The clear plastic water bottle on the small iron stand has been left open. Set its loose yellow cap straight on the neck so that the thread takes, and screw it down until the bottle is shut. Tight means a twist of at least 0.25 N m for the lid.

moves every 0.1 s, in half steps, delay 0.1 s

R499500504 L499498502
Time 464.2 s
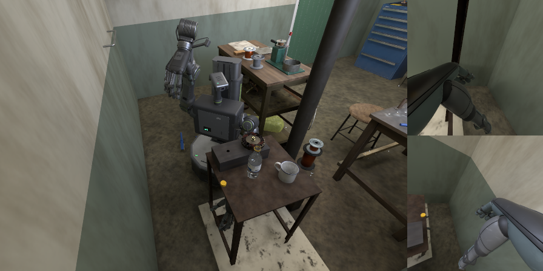C542 R472604446500600499456499410114t518487647i525624648m505625649r485625645l467623622e473615523 L504781375432562460463518591114t518513647i525376648m505376649r485375645l467377622e573811469

L498506499503500499500
L499520497505498498500
L496548494512496496500
L491582490519494494500
L487610489524494491500
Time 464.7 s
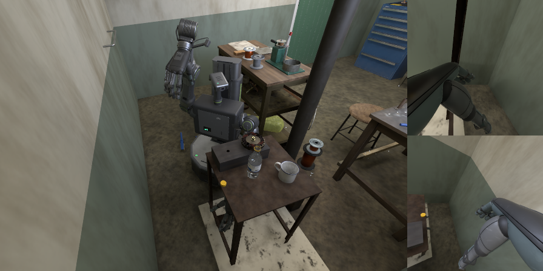C542 R472604446500600500456500410114t518487647i525624648m505625649r485625645l467623622e473615523 L504784375434564461462516591114t518513647i525376648m505376649r485375645l467377622e572812469

L485622489525494489500
L487626487522496486500
L487626487518498483500
L486626485513506481500
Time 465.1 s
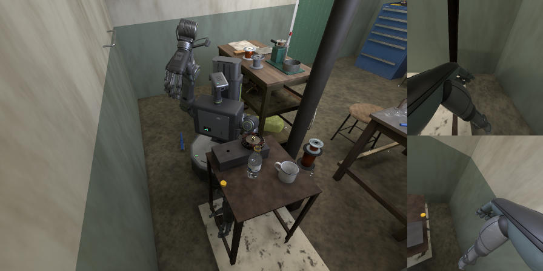C542 R472604446500600500456500410114t518487647i525624648m505625649r485625645l467623622e473615523 L502804373438572469460506592114t518513647i525376648m505376649r485375645l467377622e567814473

L481626481505514480500
L477618480493524485500
L473608480482530492500
L475586485478530497500
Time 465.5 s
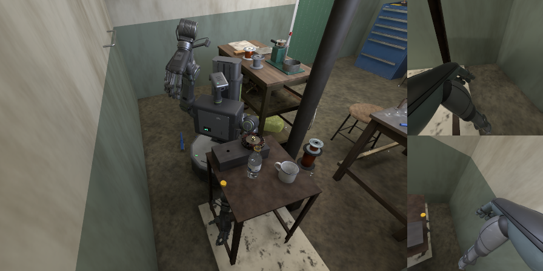C542 R472604446500600500456500410114t518487647i525624648m505625649r485625645l467623622e473615523 L499826370445580476467506594114t518513647i525376648m505376649r485375645l467377622e565815476

L482560490478524501500
L491534495482516502500
L497518497486508504500
hold
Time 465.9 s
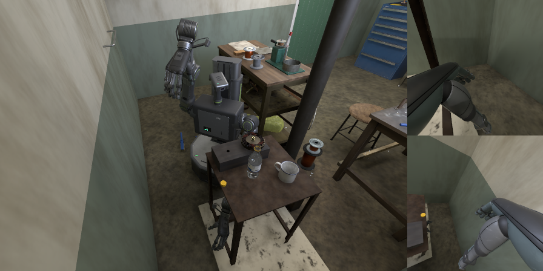C542 R472604446500600500456500410114t518487647i525624648m505625649r485625645l467623622e473615523 L496838368442578476482517597114t518513647i525376648m505376649r485375645l467377622e567816479

hold
hold
L499498502500500500500
hold
hold
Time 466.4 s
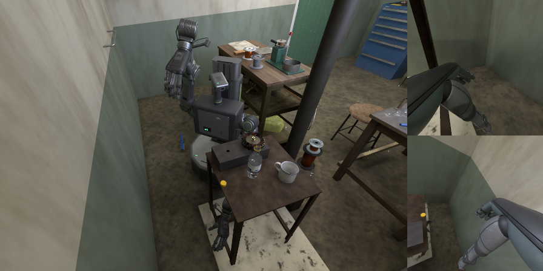C542 R472604446500600500456500410114t518487647i525624648m505625649r485625645l467623622e473615523 L495840368440576474483519597114t518513647i525376648m505376649r485375645l467377622e567816480

L500496500
hold
L500494500
L500494500
L500494500
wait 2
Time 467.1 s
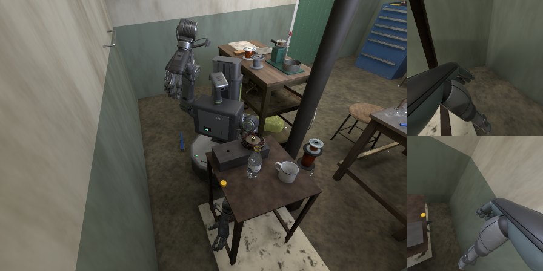C542 R472604446500600500456500410114t518487647i525624648m505625649r485625645l467623622e473615523 L495839368440576474483519597114t518513647i525376648m505376649r485375645l467377622e567816480

hold
R499496504e499498497 L500494500
R499488504e499492497 L500488500e501490498
R499478504e497482497 L500476500e501480498
R499466504e498470495 L499464502e501468498
R499456504e498458495 L499454502e501456498
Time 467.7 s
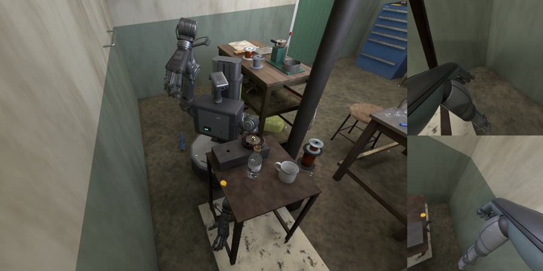C542 R472602446500600499456499410114t518487647i525624648m505625649r485625645l467623622e473612523 L495837368440576474483519597114t518513647i525376648m505376649r485375645l467377622e567813480

R499444504e492456487 L499444502e501448498
R499434504e490450486 L499434502e501444496
R499428504e489448488 L500428500e501440496
R499430504e494444494 L500428500e501440496
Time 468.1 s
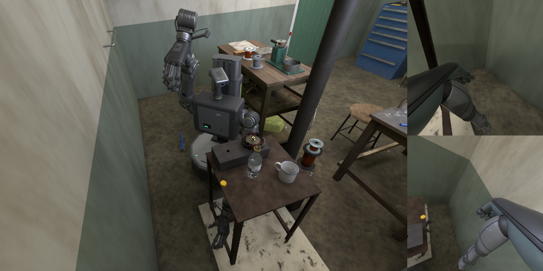C542 R472594446500600499456499410114t518487647i525624648m505625649r485625645l467623622e472606522 L495829368440576474483519597114t518513647i525376648m505376649r485375645l467377622e567807480

R499436504e496444494 L500434500e501440496
R499440502e498444495 L500440500e501442498
R497438501e498444495 L499438502e501442498
R499438502e498444495 L499438502e501442498
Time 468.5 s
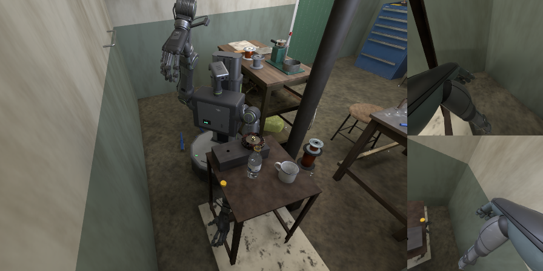C542 R472583446500600498456498410114t518487647i525624648m505625649r485625645l467623622e471596522 L495818368440576474483519597114t518513647i525376648m505376649r485375645l467377622e567797479

R499436502e498444495 L499436502e501442498
R499438502e498444495 L500438500e499442497
R499438502e498444495 L500440500e499442497
R499440502e498444495 L500440500e499442497
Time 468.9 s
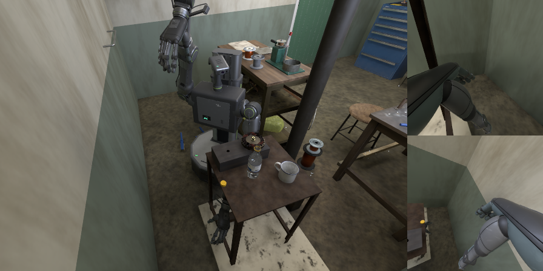C542 R472573446500600498456498410114t518487647i525624648m505625649r485625645l467623622e471586522 L495808368440576474483519597114t518513647i525376648m505376649r485375645l467377622e567787479

R499440502e499444496 L499440502e501442498
R499438504e497444497 L499438502e501442498
R499436504e497444497 L499436502e501442498
R499436504e497444497 L499436502e499442497
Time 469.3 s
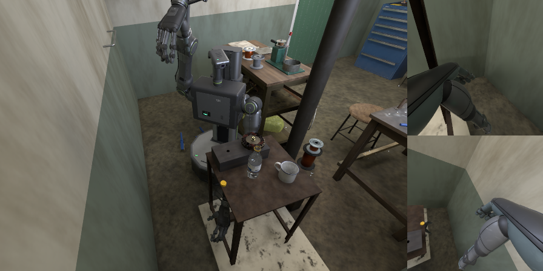C542 R472563446500600498456499410114t518487647i525624648m505625649r485625645l467623622e471576522 L495798368440576474483519597114t518513647i525376648m505376649r485375645l467377622e567777479

R499438504e498444495 L499438502e499442497
R499438502e498444495 L500440500e499442497
R499440502e498444495 L500440500e499442497
R499440502e498444495 L500440500e499442497
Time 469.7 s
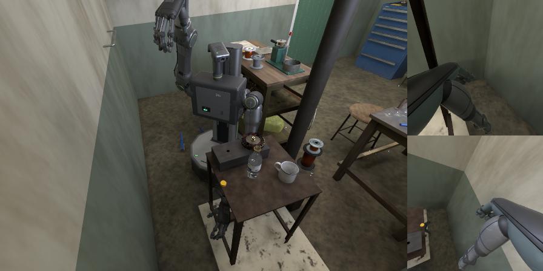C542 R472552446500600498456498410114t518487647i525624648m505625649r485625645l467623622e471563522 L495787368440576474483519597114t518513647i525376648m505376649r485375645l467377622e567764479

R499446504e499444496 L499444502e499442497
R499454504e508444507 L499454502e498446499
R499466504e506458506 L499466502e498460499
R501478504e503476503 L499478502e499476497
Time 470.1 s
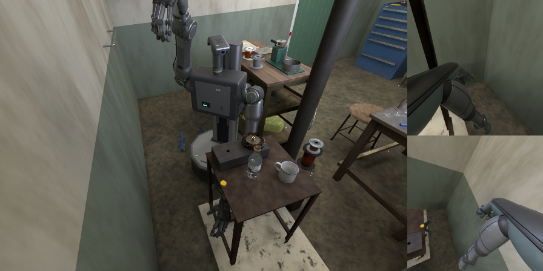C542 R472544446500600499456499410114t518487647i525624648m505625649r485625645l467623622e472556522 L495779368440576474483519597114t518513647i525376648m505376649r485375645l467377622e567757480

Re499492497
hold
hold
R498498506
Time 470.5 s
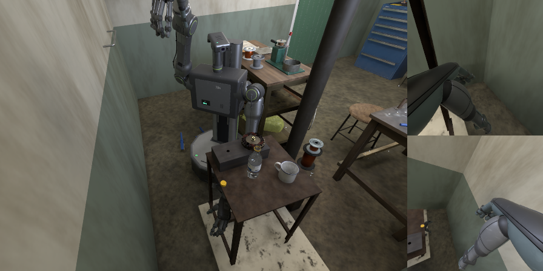C542 R472542446500600500456500410114t518487647i525624648m505625649r485625645l467623622e473552523 L495777368440576474483519597114t518513647i525376648m505376649r485375645l467377622e567754480

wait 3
Lr500502500
Li501500500m501500500r500523500l501509504
Li503500500m502500500r501561483l504542506
Lm502500500r503573448l508572483
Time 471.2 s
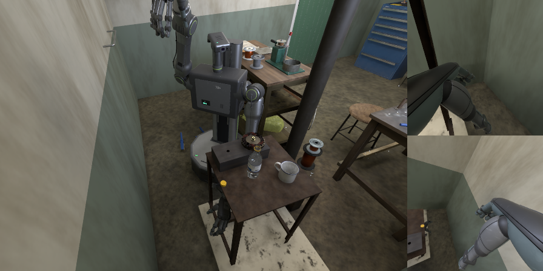C542 R472541446500600500456500410114t518487647i525624648m505625649r485625645l467623622e473552523 L495777368440576474483519597114t518513647i526376648m505376649r485389645l467382625e567754480

Lm502500500r503550437l507565449
Lr501517454l504534447
Lr501501485
Lr500500497l500497491
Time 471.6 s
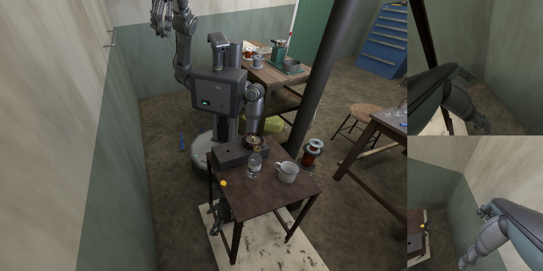C542 R472541446500600500456500410114t518487647i525624648m505625649r485625645l467623622e473552523 L495777368440576474483519597114t518513647i528376648m508376649r488452582l474455578e567754480

R497498503498500499500 Lt500498501i500504501m500502500r501500497l501499495
R491488497494498500500 L504500512502500501500t500495501i500508501m500505500
R482478490487498500500e470512471 L509504524506498502500t500492501i500510501m500508500
R472468482483496501500e458514467 L517510537509498503500t500490501i500510500m500510500l500500499
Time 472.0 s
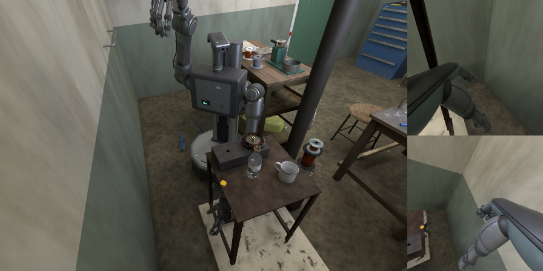C542 R471540445500600498456498410114t518487647i525624648m505625649r485625645l467623622e472552523 L496777368440576475483519597112t518510648i528382650m508379649r489453579l475454572e567754480

R465464478478496501500e465506480 L519512544509496503500t500490500i500510499m500511500
R462458476476494502500e458510475 L522514548512496502500i500510499m500511500
R461456478474494502500e464504488 L522512548511496504500i500510500m500511500
R460464474477494500500e462508483 L526514549512498502500t500499498i500510500m500511500
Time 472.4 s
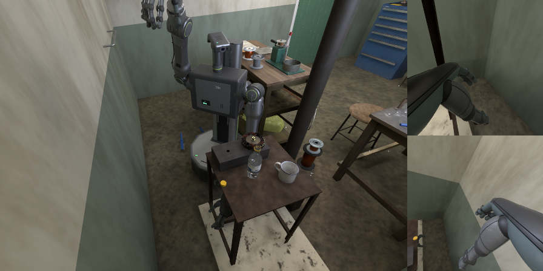C542 R466534440499599486459486410114t518487647i525624648m505625649r485625645l467623622e466554519 L499779376440577478480513597086t518498649i528395649m507392649r489453579l475454571e570756486

R464480471482492498500e450520462 L528514550512498502500t500495500i500506500m500511500
R466494469486490497500 L531512551512498502500t500492500i500505500m500505500
R465504467489488496500 L531512551512498502500t500489500m500504500
R467530459498484495500 L536514561514498503500t500489500m500502500
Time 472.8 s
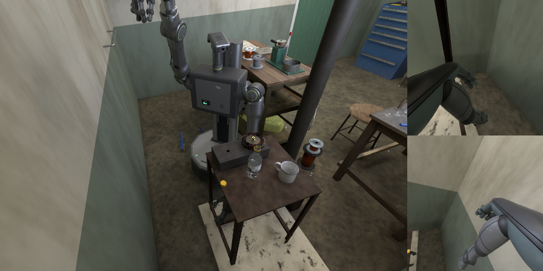C542 R459531433500597475464476410114t518487647i525624648m505625649r485625645l467623622e456558512 L505782385439577483478505598069t518491648i528404649m507403649r489453579l475454571e574758494

R478568446511478493500 L545514579518498504500t500494500i500505500m500506499r499499499l500500499
R489604433524474491500 L552514596519500506500t499500500i500501500m500501500r499500500l501500500
R496626425528472493500 L552516607521502507500t500499500l501500500
R499632423528472493500 L546512613522504510500t500498500
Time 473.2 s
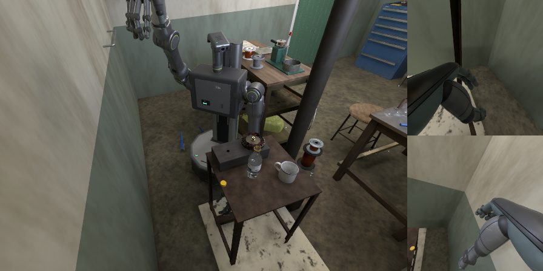C542 R457545423507599485476487404114t518487647i525624648m505625649r485625645l467623622e449566502 L513785400437577490478494597062t518486648i528407649m507406649r488452579l475454571e582760505

R500634426525474494500 L537508616521506512500
R499634428523476495500 L525504618522508516500
R502636431520476496500 L518500622521510518500
R504636432518478496500 L509498623523510520500
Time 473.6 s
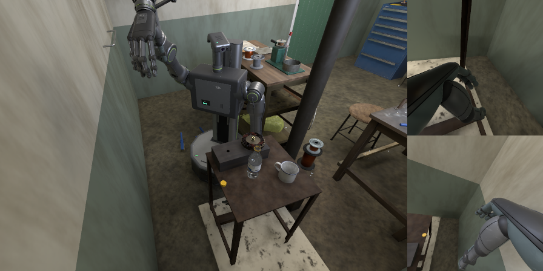C542 R457565412511599498488500401114t518487647i525624648m505625649r485625645l467623622e446575494 L518786417432573500481482597060t518483648i528406649m507405649r488453579l475454571e588760516

R504638432516478495500 L500494623524510523500
R505638434515480494500 L494494623525508525500
R505638436511480493500 L490492621527508526500
R506638439510482491500 L486492622528508529500
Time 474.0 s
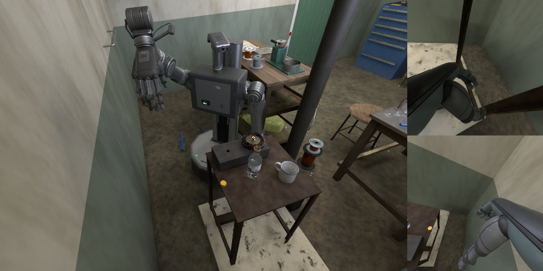C542 R458589401513599510501510400114t518487647i525624648m505625649r485625645l467623622e444588484 L518785438424564512488468594060t518483648i528406649m507405649r488453579l475454571e593759531

R504638440508484490500 L484492621528506529500
R505640441505484491500 L482492623530504529500
R505640442503486491500 L480490622532502530500
R506642445501486490500 L478492621536502531500
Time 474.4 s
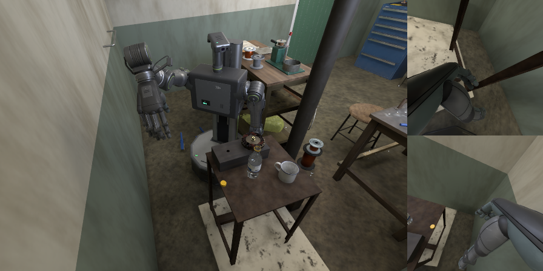C542 R459612390517597516512514402114t518487647i525624648m505625649r485625645l467623622e441603476 L515784459415548523496451587060t518483648i528406649m507405649r488453579l475454571e593756547

R506642445499488489500 L478494621538500530500
R506628451497490490500 L482494610535500529500
R505604461496494492500 L485494592530498523500
R502572475496496494500 L491496564522498516500
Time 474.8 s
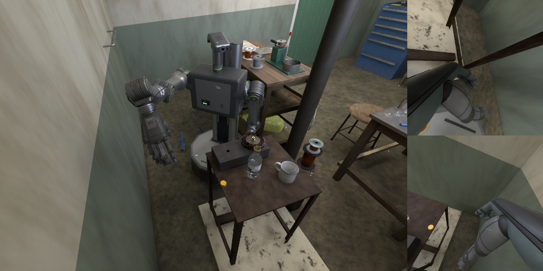C542 R460635381521596518520513403114t518487647i525624648m505625649r485625645l467623622e440618471 L512782478409528531505435575060t518483648i528406649m507405649r488453579l475454571e589751563

R502542488 L493496540513500511500
R501522496 L497498522
hold
R499502502 L501500504502500501500
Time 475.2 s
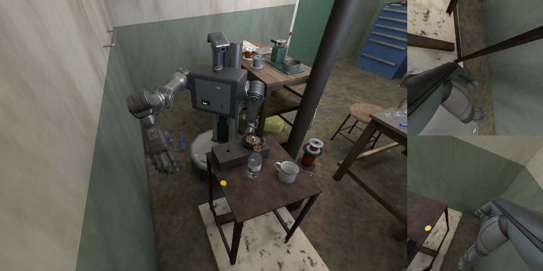C542 R461643378523596517521512403114t518487647i525624648m505625649r485625645l467623622e439626469 L511781485407520532509429570060t518483648i528406649m507405649r488453579l475454571e587748570

L499500502
hold
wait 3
R498496506
R497496508 L499500502
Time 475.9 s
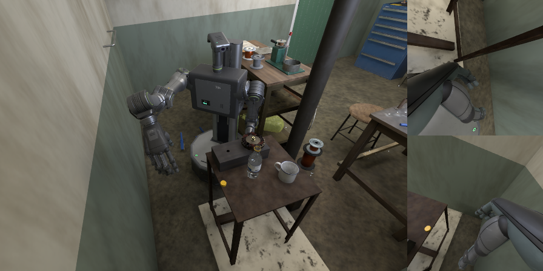C542 R461643378523596516521512403114t518487647i525624648m505625649r485625645l467623622e439626469 L511781486407520532509429570060t518483648i528406649m507405649r488453579l475454571e587748570

R497496508
hold
hold
hold
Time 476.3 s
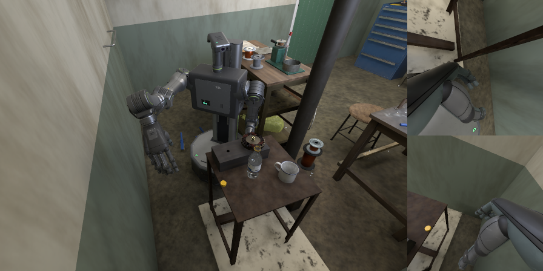C542 R460643378523596516521512403114t518487647i525624648m505625649r485625645l467623622e439627469 L511782486407520532509429570060t518483648i528406649m507405649r488453579l475454571e587748570

R501496504 L499496502
R501490504e502488501 L499492502e499494497
R501482504e502480501 L499484502e501486498
R499474504e500472500 L499476502e501476498
R499468504e500466500 L499468502e501468498
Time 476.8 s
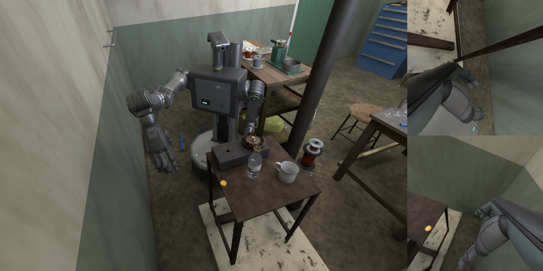C542 R460641378523596516521512403114t518487647i525624648m505625649r485625645l467623622e439626469 L511780486407520532509429570060t518483648i528406649m507405649r488453579l475454571e587747570

R499460504e500458500 L499460502e501460498
R499452504e500450500 L499452502e501454498
R501444504e502440501 L500444500e501450498
R501436504e503430503 L500436500e501448498
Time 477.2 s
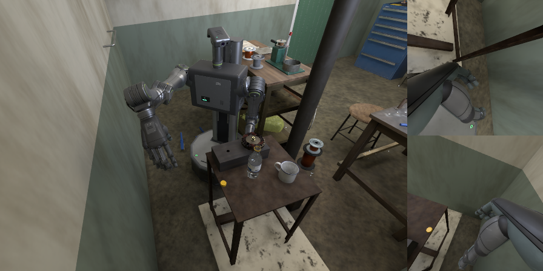C542 R460634378523596517521512403114t518487647i525624648m505625649r485625645l467623622e439620469 L511773486407520532509429570060t518483648i528406649m507405649r488453579l475454571e587741570

R499434504e505428504 L500434500e501448498
R499436504e503430503 L499436502e501448498
R499442504e502438501 L499442502e501448498
R501444504e502444501 L499446502e501448498
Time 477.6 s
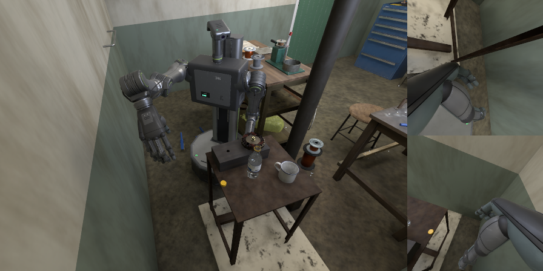C542 R460623378523596517521512403114t518487647i525624648m505625649r485625645l467623622e439606470 L511761486407520532509429570060t518483648i528406649m507405649r488453579l475454571e587730570

R501446504e500446500 L499448502e501448498
R501446504e502444501 L499446502e501448498
R499448504e500446500 L499448502e501448498
R499444504e500444500 L499446502e501448496
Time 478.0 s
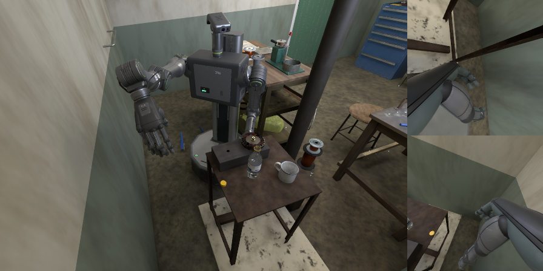C542 R460615378523596517521512403114t518487647i525624648m505625649r485625645l467623622e439599470 L511754486407520532509429570060t518483648i528406649m507405649r488453579l475454571e587723570

R498442506e502442501 L499444502e501448496
R500444506e502442501 L499444502e501448496
R500446506e502444501 L499446502e501450496
R501448504e502446501 L499448502e501450496
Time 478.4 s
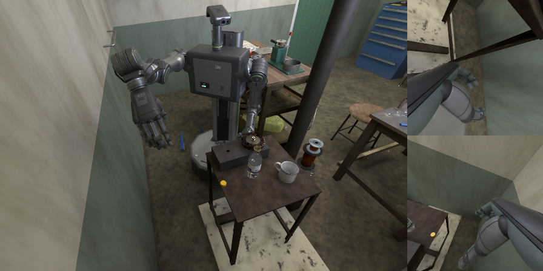C542 R460606378523596517521512403114t518487647i525624648m505625649r485625645l467623622e439590470 L511745486407520532509429570060t518483648i528406649m507405649r488453579l475454571e587714570

R499448504e500446500 L500448500e501450496
R499448504e500446500 L500448500e501448496
R498444506e502440501 L499444502e501448496
R498446506e500446500 L499448502e499448497
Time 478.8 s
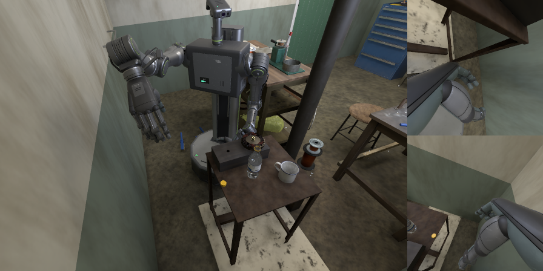C542 R460596378523596517521512403114t518487647i525624648m505625649r485625645l467623622e439580470 L511735486407520532509429570060t518483648i528406649m507405649r488453579l475454571e587703570

R500444506e502442501 L499444502e499448497
R501446504e502442501 L499446502e499448497
R501446504e502442501 L499446502e499448497
R501446504e500444500 L499448502e501448498
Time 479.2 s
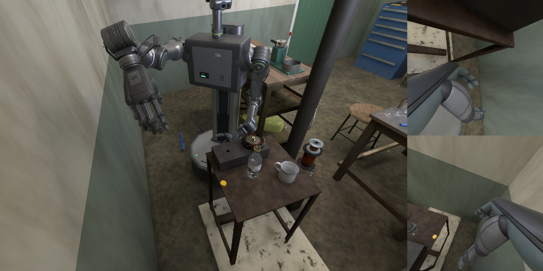C542 R460587378523596517521512403114t518487647i525624648m505625649r485625645l467623622e439570470 L511726486407520532509429570060t518483648i528406649m507405649r488453579l475454571e587695570

R498444506e502442501 L499444502e501448496
R498444506e500442500 L499444502e501448496
R498446506e500444500 L499446502e501448496
R500444506e502442501 L499446502e501448496
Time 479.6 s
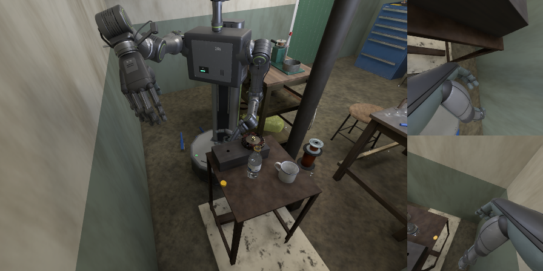C542 R460579378523596517521512403114t518487647i525624648m505625649r485625645l467623622e439564470 L511718486407520532509429570060t518483648i528406649m507405649r488453579l475454571e587688570

R501448504e500446500 L499448502e501448496
R501446504e500444500 L499446502e499448496
R498446506e500444500 L499446502e499448496
R498444506e502442501 L499444502e499448497
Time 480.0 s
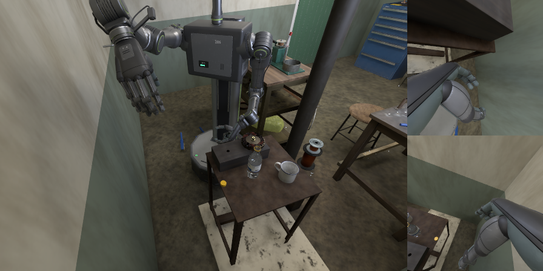C542 R460571378523596516521512403114t518487647i525624648m505625649r485625645l467623622e439555470 L511710486407520532509429570060t518483648i528406649m507405649r488453579l475454571e587679570

R498446506e500444500 L499446502e499448497
R498444506e502442501 L499444502e499448497
R500444506e502440501 L499446502e501448496
R500446506e502442501 L499446502e501448496
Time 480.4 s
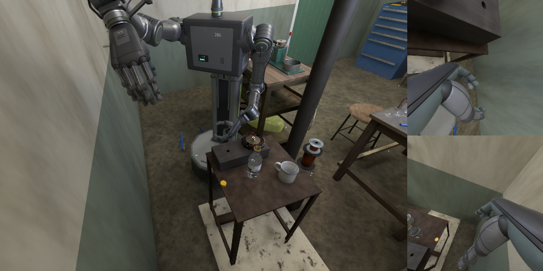C542 R460562378523596516521512403114t518487647i525624648m505625649r485625645l467623622e439546470 L511701486407520532509429570060t518483648i528406649m507405649r488453579l475454571e587670570

R500446506e502442501 L499446502e501448496
R500446506e502444501 L499446502e499448496
R498446506e502442501 L499444502e499448496
R498446506e500444500 L499446502e499448496
